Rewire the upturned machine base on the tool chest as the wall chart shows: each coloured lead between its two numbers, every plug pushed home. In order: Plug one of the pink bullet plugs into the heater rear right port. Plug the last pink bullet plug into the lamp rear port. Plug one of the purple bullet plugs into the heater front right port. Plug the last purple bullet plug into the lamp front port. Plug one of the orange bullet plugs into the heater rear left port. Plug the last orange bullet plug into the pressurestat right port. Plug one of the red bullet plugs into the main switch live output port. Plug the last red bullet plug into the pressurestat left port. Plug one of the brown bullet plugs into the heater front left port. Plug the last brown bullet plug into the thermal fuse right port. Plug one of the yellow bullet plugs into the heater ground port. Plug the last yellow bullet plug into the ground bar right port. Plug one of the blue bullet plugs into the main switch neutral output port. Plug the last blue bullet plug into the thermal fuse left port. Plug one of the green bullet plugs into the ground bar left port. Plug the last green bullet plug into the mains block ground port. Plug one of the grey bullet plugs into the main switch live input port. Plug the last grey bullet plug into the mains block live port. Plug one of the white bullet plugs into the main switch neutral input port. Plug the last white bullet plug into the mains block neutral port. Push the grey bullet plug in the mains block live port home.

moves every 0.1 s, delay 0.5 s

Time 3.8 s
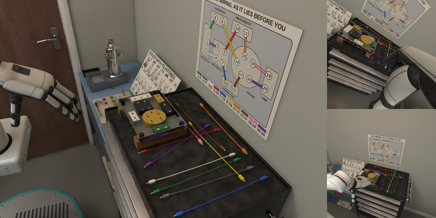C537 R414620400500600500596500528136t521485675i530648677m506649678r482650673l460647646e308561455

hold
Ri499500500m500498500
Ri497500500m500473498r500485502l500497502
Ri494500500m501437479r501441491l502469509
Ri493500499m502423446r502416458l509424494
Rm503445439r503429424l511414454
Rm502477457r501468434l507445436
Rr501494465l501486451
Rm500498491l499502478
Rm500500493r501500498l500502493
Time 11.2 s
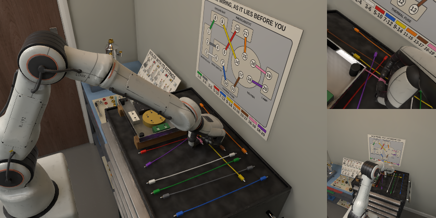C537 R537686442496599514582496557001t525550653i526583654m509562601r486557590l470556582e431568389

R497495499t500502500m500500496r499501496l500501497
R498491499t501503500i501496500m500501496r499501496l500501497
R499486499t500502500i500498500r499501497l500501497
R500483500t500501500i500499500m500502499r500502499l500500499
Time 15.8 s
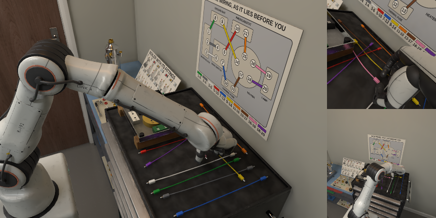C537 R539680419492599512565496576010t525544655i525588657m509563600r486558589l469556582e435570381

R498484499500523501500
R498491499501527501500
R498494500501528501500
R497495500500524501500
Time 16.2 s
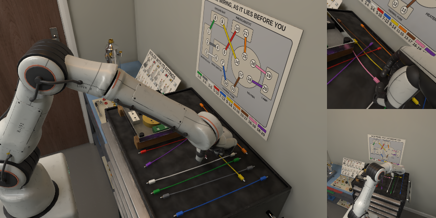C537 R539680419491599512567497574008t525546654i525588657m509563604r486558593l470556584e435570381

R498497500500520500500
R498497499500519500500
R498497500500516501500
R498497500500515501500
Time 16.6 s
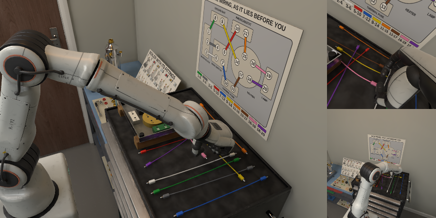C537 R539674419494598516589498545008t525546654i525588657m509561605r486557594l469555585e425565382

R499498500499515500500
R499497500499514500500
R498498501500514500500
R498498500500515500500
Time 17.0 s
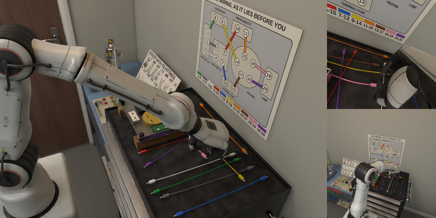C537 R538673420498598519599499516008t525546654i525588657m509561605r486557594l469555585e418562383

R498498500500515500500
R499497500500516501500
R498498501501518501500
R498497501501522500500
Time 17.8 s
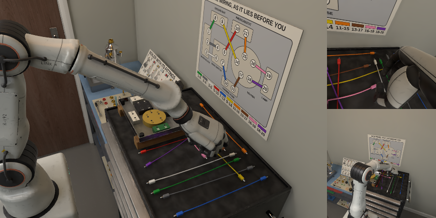C537 R538671420506598521595501469008t525546654i525588657m509561605r486557594l469555585e413561386

R497499505502540499500
R497500505501540499500
R497501506501541499500
R497502507501540500500
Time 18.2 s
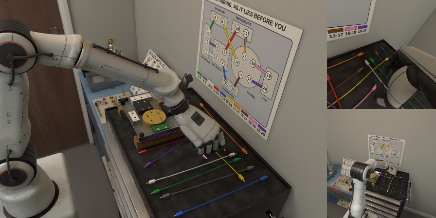C537 R538669421515597519574502433008t525546654i525588657m509561605r486557594l469555585e414562390

R498503507501540499500
R498504507500541499500
R498504507500541499500
R498505507501540498500
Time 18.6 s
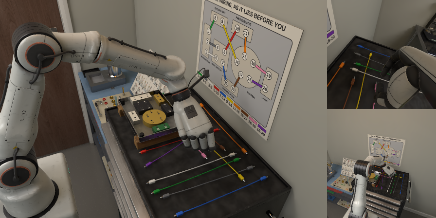C537 R538669423527596510522504402008t525546654i525588657m509561605r486557594l469555585e424566398

R498505506500538498500
R498507506500533499500
R498513506500524499500
R498516504500514500500
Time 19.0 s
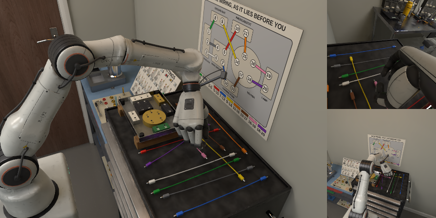C537 R537669425531595492461505408008t525546654i525588657m509561605r486557594l469555585e439578409

R499510502501506500500
hold
R499499499501500500500
hold
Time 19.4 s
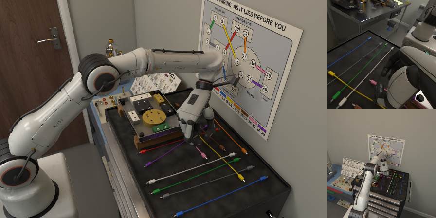C537 R536672427526594476420507441008t525546654i525588657m509561605r486557594l469555585e453594415

hold
R501513491
R503526483t500502500i500497499m500500499r500500499l501500499
R503524485i500497500m500501500r500501500l501500500
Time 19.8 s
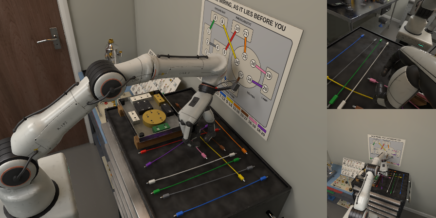C537 R536675428524594474415508448008t525546654i525588657m509561605r486557594l469555585e457600416

R501514492t500501500i500498499
R499508497t500503499i500496498m500500498r500501497l500501498
R499506498t500499500i500499499m500500501r499500500l500501500
R499503499t500501500i500498500m500500499r500500499l500500499
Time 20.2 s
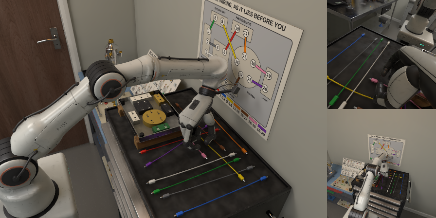C537 R536679426524594474415507449008t525546654i525588657m509561605r486557594l469555585e457600416

Rt500503499i500497500m500500496r500500496l500500497
Rt500503499i500498500r500500496l501501496
Rt500504499i500497500m500500495r500500496l501501496
Rt500503499i500497500m500500496r500500496l501501497
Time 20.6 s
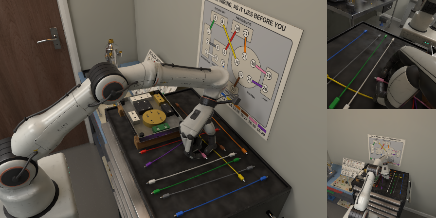C537 R537686423524594474415508449003t525548654i526584655m509562604r486558592l470556583e458601414

Rt500503499m500500496r500501496l501501497
Rt500503499i500497500m500500496r500501496l500501497
R500497499m500500496r500501496l500501497
R500493499t500503499m500500496r499501496l500501497
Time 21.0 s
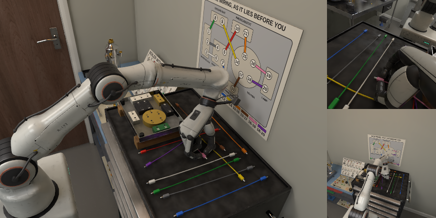C537 R537686423524594474415508449000t525550653i526581654m509562600r486557589l470557580e459601414

R500490499t500503500m500500496r499501496l500501497
R499487500t500501500i500499500m500501497r499502498
R499485500i500499501m500501500r500501500l501500500
R499485499t500501500m500501502r500501502l501499502
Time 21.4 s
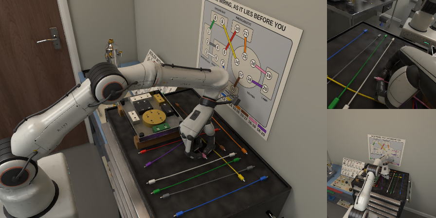C537 R537686423524594474415508449000t525552653i526580654m509562595r486558584l470558576e459601414

R499490499i500498500m500500503r500500503
Ri500497499m500500503l500499502
Rt500502500
Rr500500501
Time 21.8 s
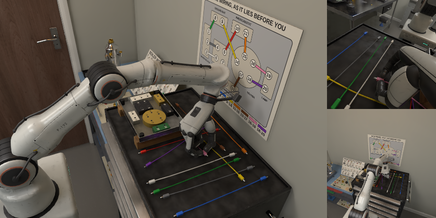C537 R537682423524594475415508448000t524552654i526580655m509562590r486560580l469559573e458600414

R499496499l501500501
R499482499501500498500t501503499i501497498
R499466499503500495500l501500500
R498453499504500493500i501496498r500500499
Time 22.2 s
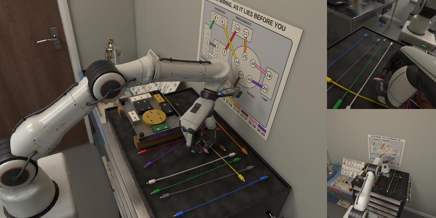C537 R537678423524594475415508448000t524552654i526580656m509563594r486560583l469558576e457599414

R498448498504500492500i500497499
R499444499504500491500m500500499
R498444499504500491500
R498443499504497491500
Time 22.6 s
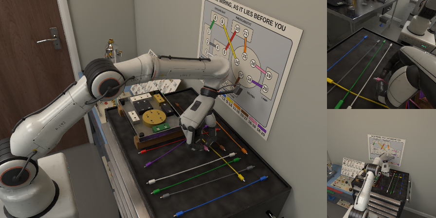C537 R538673423526593475415510448000t525552654i526579656m509563594r486559584l470558576e456597413

R498444498504493493500
R498443501503486494500r500500499l500500499
R496447506501480496500
R491453518498474498500t500504499i501496498m500501498r500501498l500501498
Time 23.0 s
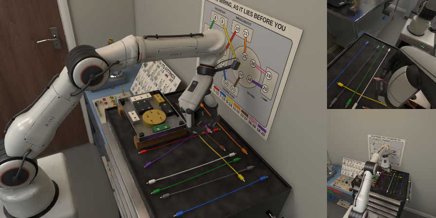C537 R538653423536591481417523449000t525552654i526579656m509563594r486559584l470558576e448585409

R487464531496469500500t500505498i501495497m500501497r499501497
R484478541492465503500r499501497l500501498
R483491545490464506500t501506498i501494497m500500498
R484497547488463507500r500501499
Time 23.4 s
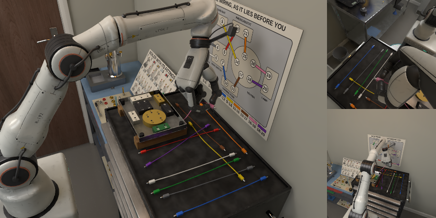C537 R538625424549587494430536438000t525552654i526579656m509563593r486559583l469558575e438576405

R484498546487463508500r500501499
R484499545486464508500i501493497
R484499545486464507500
R485499546485464507500
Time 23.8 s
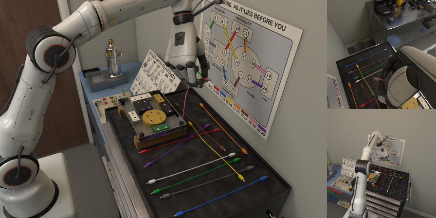C537 R532612440545589511467528410000t524552654i526579656m509564590r485560580l469559573e428570405

R490498539484467507500
R507499511482471508500
R526499477481478508500
R535498458481483509500
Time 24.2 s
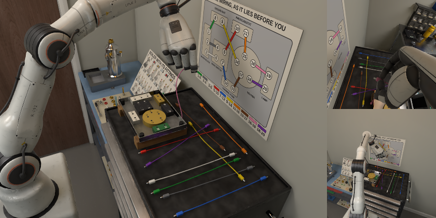C537 R524612461526596511520506402000t525553655i526579656m509563590r486561580l469559573e425571412

R534498454480484511500
R530498453479485511500
R527499451479487512500
R519499448479489513500
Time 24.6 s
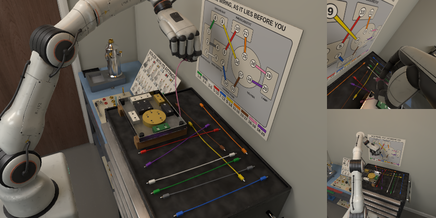C537 R523612470512599492562487423000t525553655i526578656m509563589r486561580l469559573e425575420

R508500447479490515500
R494499448480490516500
R485501450481491517500t500508497i501494497m500501499l501501499
R482509458483493516500t500505498i500497500
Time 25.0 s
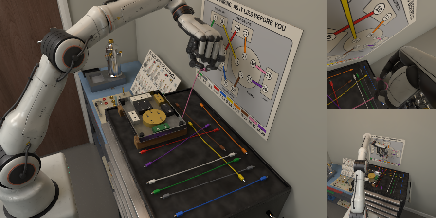C537 R536611450500593463582479446000t525552655i526578656m509563589r486561580l469559573e431578418

R485518467486495514500
R491523481490498510500t500505498
R495522493494500506500i501496499
R496514501498501503500i501496498
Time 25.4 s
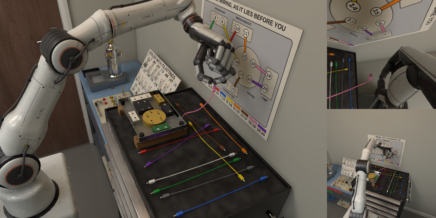C537 R538611426487575435593487466000t525556654i527574654m509563589r486561580l469559573e433576413

R497505501t501506497i501495498
Rt500502499i500499500m500500498r500501498l500500499
Rt500501500i500500501m500499502r500500501l500499501
R499499499500500500500t500500499m500499505r500499503l501498503
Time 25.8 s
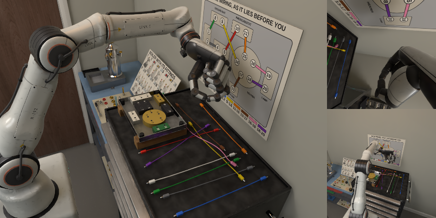C537 R532617414479558422596498474000t525557654i527574655m509564588r486561579l469560572e429572408

Rt500501499m500499506r500498505l501498504
R499498499t500500499i500501500m500499505r500498503l501498503
R499496499i499502500m500499507r500498506l501497504
R499491499t500494500i499508500m499501506l501498508
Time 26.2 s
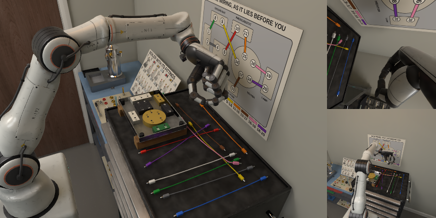C537 R532620415478557421596500473000t525557654i527574656m509564588r486561579l469560571e430573409

R499486499t500489502i498513500m499501506r500499505
R499479498504500499500t500490501m499501505r500500503
R500473498508500498500m500500503r500500503l501500502
R499477498507500498500m500500502r500500503l501500502
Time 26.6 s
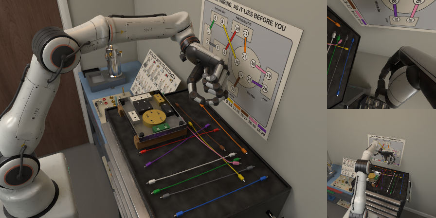C537 R532620415478557421596500473000t524556654i527575656m509563594r486559583l469557576e430573409

R499491498503500499500m500499502r500500503
Rr500500503
Rm500499502
hold
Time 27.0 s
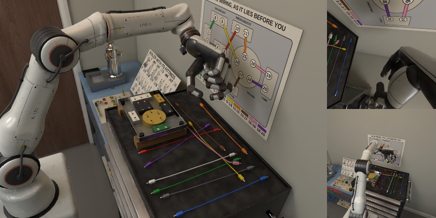C537 R532613415479560423596500473008t524546655i525588656m508563602r486558590l470555583e429572408

hold
R500506501502500499500t500496500i499504500
R500512504505500499500t499490500i498510500
R500516504512500497500t498485504i497514504
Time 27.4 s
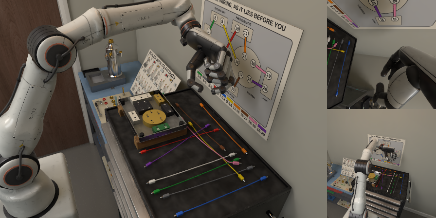C537 R532609415479564426596500473009t524545655i525589656m509562604r486558593l470555585e428571407

R501516503520500494500t495484513i497516514
R500517502527500492500t498486519i498513519
R500517503531500490500t499490516
R500517504533500490500t501495508i500503506
R500518504533500490500t500495503
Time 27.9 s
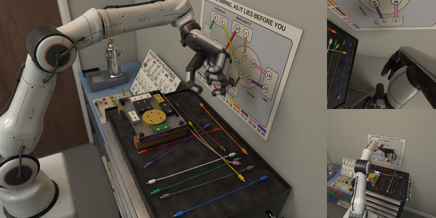C537 R532612416480567428596500473015t524541655i524593657m509562605r486558594l470555585e428571407

R500517504529500491500t501500500
R500516504524500492500
R499509502515501495500t500502499
R499502500
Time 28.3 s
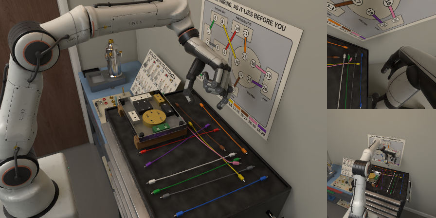C537 R533621419487589456596500473044t521522674i521612676m509562605r486558594l470555585e420565398

hold
R499500499500500499500
hold
hold
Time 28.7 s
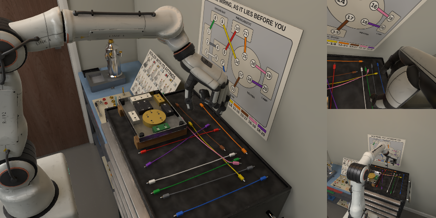C537 R534630424498600495596501473046t522520676i521613677m509562605r486558594l470555585e408560388

R511511494499494500500t500501499i500497495
R523522489497487500500t501505493i501491485
R528528486496479501500t501510484i502489481
R526524488495473500500t501509482i502490486
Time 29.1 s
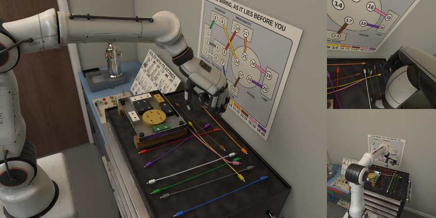C537 R534631424500600500596500473045t521521676i521613677m509562605r486558594l470555585e406560387

R523521488495471498500t500502491i502491494
R519518490496473497500t501504494i501491499
R517516491496474496500t502509497i501494500
R515514492496476496500t502510497i501495500
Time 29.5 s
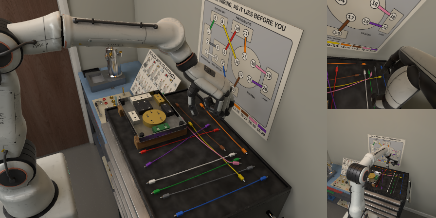C537 R539636422500600497598500482040t522523674i521607671m509562605r486558594l470555585e410560387

R515514491496476496500t501508499i500496500
R514514492497476496500t500503500
R513515493498476496500
R512516493498477496500t500502499
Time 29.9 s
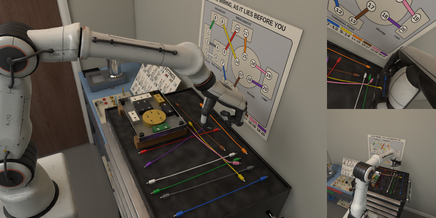C537 R550646417502599489597500524026t523531658i524594657m509562605r486558594l470555585e418563386

R512517494498476495500t500503499i500499499
R511519494499475495500t500499499i500498499
R511522494499475495500t500499500i500499499
R509529494499474495500t501500500
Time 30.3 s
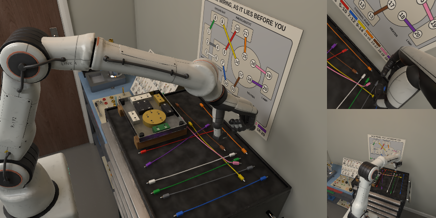C537 R557652414511598485582499557012t524542655i525589657m509562605r486558594l470555585e425565385

R508534496499474495500t501504500i501497499m500500498r500500498l500500498
R504533497500481496500t501506498i501494498m500499495r500500496l500500496
R501530499501489497500t500507498i501493498r500500496l501500496
R499517499501496499500t499500501i499502501m500500503r500500502l500500502
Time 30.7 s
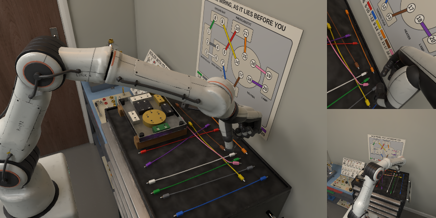C537 R562659412522597486559498581010t524544654i525589657m509562605r486558594l470555585e435570383

R499506500500499500500m500500503r500500503l500500503
Rm500500503
Rm500501502
R501500500500499500500t500502500i500498500
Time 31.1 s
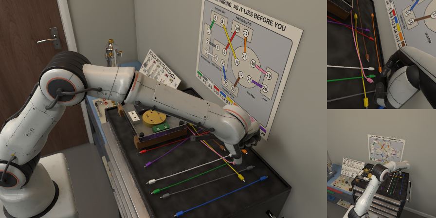C537 R567674410533594495522497597006t525546654i526586656m509561603r486558592l470555583e446577380

R511506502500496500500t500504499i500498499m500501500
R521512504500495500500t500502500i500498500m500501500
R518515504500496500500t500501499i500498499
R507513502t501503499i501496499m500500497r500500497l501501497
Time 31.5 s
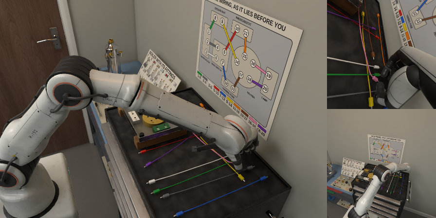C537 R568679410534594497518497598007t524546655i525588657m509561604r486557593l470555584e448579379

R495507501t500498500i500499500m500500501r500500501l501500500
R488506501t500499501i500498500m499500500r499500500
R485502501t500497502i500501501m500500502r500500502
R483502500m500500501l500500501
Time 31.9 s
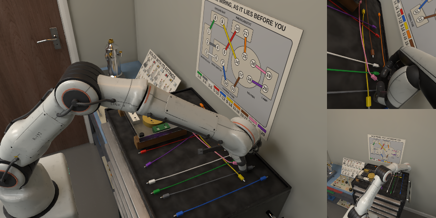C537 R572681411534594498514497599004t524549654i525587656m509562605r486557593l470555584e454584379

R483502500i500502502
R484502501t501498501i499502501
R489502500i499502501
Rt501498501
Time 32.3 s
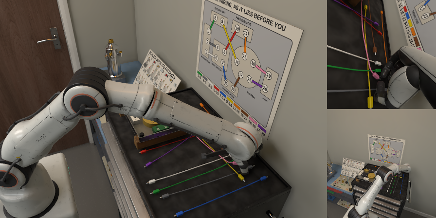C537 R573685412534594499512497599003t524549654i525584655m509562605r486557593l470555584e455586379

hold
hold
R494502500
R490502500i499501501
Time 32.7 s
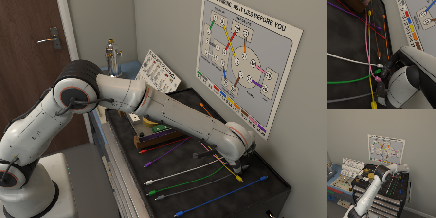C537 R567685413535594499512496599004t524548654i526585656m509561605r486558594l470555585e451581379

R488503500
R488503500t502499501i500500501
R491503500
hold
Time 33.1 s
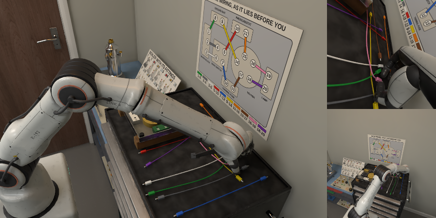C537 R566685413535594499512497599004t524548654i525586656m509562605r486558594l470555585e450581379

hold
hold
hold
hold
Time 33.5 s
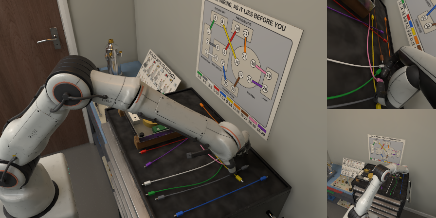C537 R562685413535594499512496599005t524547655i525586657m509562605r486558594l470555585e448579380

Ri500500501
Rt502500501
R495504500
R492505500t501501500i500498500
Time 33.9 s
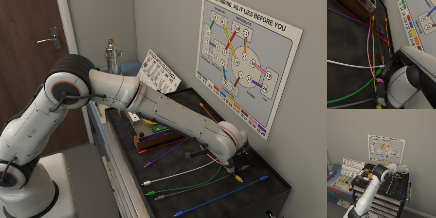C537 R562685413535594499512497599005t524547655i525586657m509562605r486558594l470555585e447578380

R492505500t500505500i500494500
hold
hold
Rt500499500i500499500
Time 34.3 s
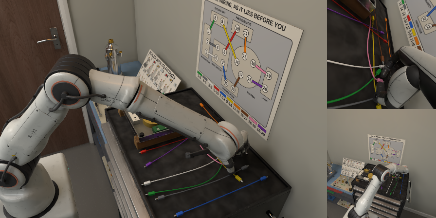C537 R562685413535594499512497599005t524547655i525586657m509562605r486558594l470555585e447578380

Rt501501499i501497499m500500498r500500498l500500498
Rt501504498i501495498m500499495r500500496l501500496
Rt501505498i501494498
Rm500500495r500500496l501501496
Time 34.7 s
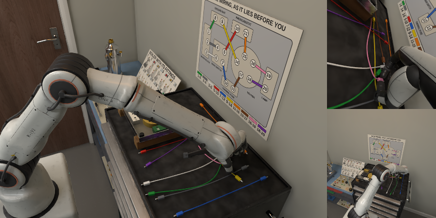C537 R560685413535594499512496599000t524551655i526582657m509562605r486558594l470555585e446577380

R498500498m500500495r499500496l501501496
R498496498r499500496
R498492499500500500500t500504498i501495498m500500496r500501496l500501497
R498488499t500503499i501496499m500500496r500501496l500501497
